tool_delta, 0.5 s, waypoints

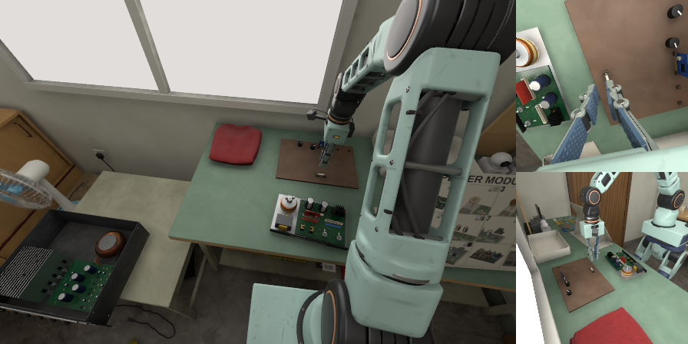R 237 583 523, -1 100 -1, 22 1 98, 16. Base. Camera 696, 0 78 63, 100 0 0

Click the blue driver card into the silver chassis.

R486665519499499494500 B500500500
